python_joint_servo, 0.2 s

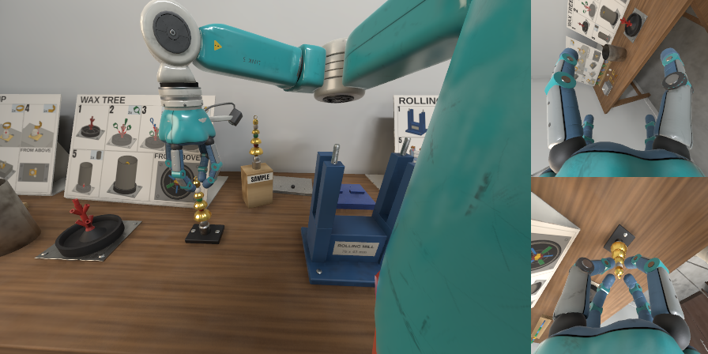R joints 55 55 -50 113 -103 98 127, 419 -239 132, -1 1 -100, -45 89 1, 22, tips 0 -18 123, 18 0 123, 0 18 123, -18 0 123. L joints 20 86 0 144 -99 51 -92, 387 241 323, 62 -54 -57, -78 -49 -38, 126, tips 0 73 123, 73 0 123, 0 -73 123, -73 0 123. Torso joints 445. Base. Head -53 26. Camera 132 -73 289, 55 -71 -44, -79 -61 0
right.servo_j([0.965, 0.953, -0.874, 1.965, -1.794, 1.716, 2.211])
right.gripper.move(0.022)
right.move_thumb(0.000, -0.018, 0.123)
right.move_index(0.018, 0.000, 0.123)
right.move_middle(0.000, 0.018, 0.123)
right.move_ring(-0.018, 0.000, 0.123)
left.servo_j([0.342, 1.505, 0.000, 2.511, -1.730, 0.894, -1.598])
left.gripper.move(0.126)
left.move_thumb(0.000, 0.073, 0.123)
left.move_index(0.073, 0.000, 0.123)
left.move_middle(0.000, -0.073, 0.123)
left.move_ring(-0.073, 0.000, 0.123)
torso.move(0.445)
base.move(0.000, 0.000, 0.000)
head.move(-0.918, 0.455)

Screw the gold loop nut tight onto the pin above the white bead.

right.servo_j([0.990, 0.968, -0.911, 1.961, -1.777, 1.689, 1.732])
right.gripper.move(0.023)
right.move_index(0.019, 0.000, 0.123)
right.move_middle(0.000, 0.019, 0.123)
right.move_ring(-0.019, 0.000, 0.123)
